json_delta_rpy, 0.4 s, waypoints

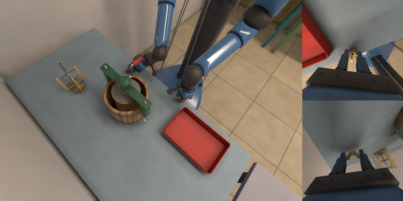R 426 -160 36, 42 -58 -70, 89 42 18, 41. L 363 169 28, 0 0 -100, -57 -82 0, 26. Base. Camera 748 263 739, -33 -25 -91, -68 73 5

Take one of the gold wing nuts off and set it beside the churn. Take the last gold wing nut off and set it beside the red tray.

{"right": {"position": {"x": 0.6, "y": 1.6, "z": -6.1}, "rotation": {"roll": -8.9, "pitch": 7.0, "yaw": 2.7}, "grip": 0.33}, "left": {"rotation": {"roll": 0.0, "pitch": 0.0, "yaw": 0.1}}, "base": {"forward": 0.0, "left": -0.1, "turn_left": 0.0}}
